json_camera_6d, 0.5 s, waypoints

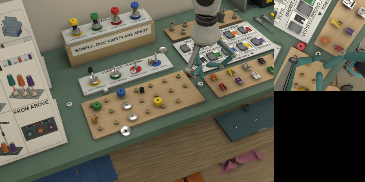R 204 -46 1014, 9 71 70, 36 63 -68, 8, tips 0 0 200, 14 8 146, -14 8 146. Base. Camera 732, -9 -71 -70
{"arm": {"position": [0.204, -0.046, 1.014], "rotation": [0.929, -0.313, 0.199, 0.360, 0.635, -0.683], "gripper": 0.008, "thumb": [0.000, 0.000, 0.200], "index": [0.014, 0.008, 0.146], "middle": [-0.014, 0.008, 0.146]}, "base": [0.000, 0.000, 0.000]}

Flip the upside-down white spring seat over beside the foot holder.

{"arm": {"position": [0.206, -0.028, 1.027], "rotation": [0.929, -0.314, 0.199, 0.360, 0.633, -0.685], "gripper": 0.009, "thumb": [0.000, 0.000, 0.200], "index": [0.014, 0.008, 0.146], "middle": [-0.014, 0.008, 0.146]}, "base": [0.000, 0.000, 0.000]}
